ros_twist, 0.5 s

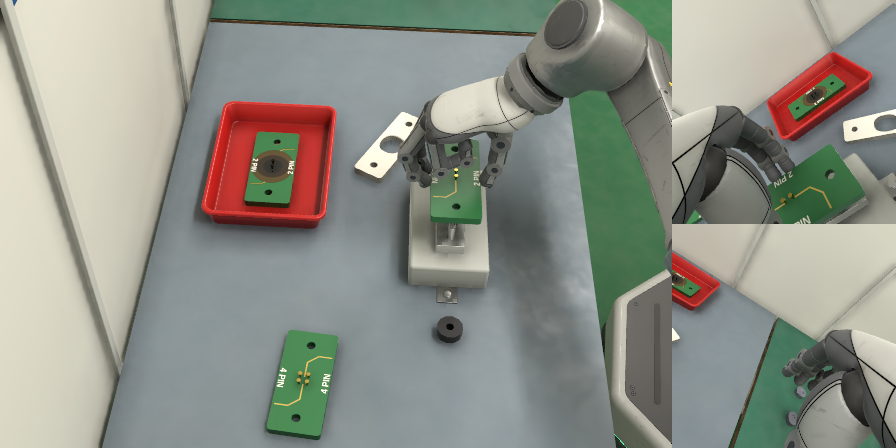R 509 -107 224, 0 0 -100, 100 0 0, 104, tips 9 -10 133, 25 112 135, 7 113 135, -11 113 131. L 578 283 109, 1 0 -100, -99 -15 -1, 52, tips 13 -14 134, 26 -82 135, 7 -82 135, -12 -47 60. Camera 548 1048 883, 14 -64 -75, -98 -21 0

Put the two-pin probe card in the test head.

right_twist: {linear: {x: 0.000, y: 0.000, z: 0.000}, angular: {x: 0.00, y: 0.00, z: 0.00}}
right_gripper: {position: 0.104}
right_thumb: {thumb_x: 0.000, thumb_y: 0.000, thumb_z: 0.000}
right_index: {index_x: 0.000, index_y: 0.000, index_z: 0.000}
right_middle: {middle_x: 0.000, middle_y: 0.000, middle_z: 0.000}
right_ring: {ring_x: 0.000, ring_y: 0.000, ring_z: 0.000}
left_twist: {linear: {x: 0.002, y: -0.001, z: -0.038}, angular: {x: 0.00, y: 0.00, z: 0.00}}
left_gripper: {position: 0.037}
left_thumb: {thumb_x: 0.000, thumb_y: 0.000, thumb_z: 0.000}
left_index: {index_x: 0.000, index_y: 0.000, index_z: 0.000}
left_middle: {middle_x: 0.000, middle_y: 0.000, middle_z: 0.000}
left_ring: {ring_x: 0.000, ring_y: 0.000, ring_z: 0.000}
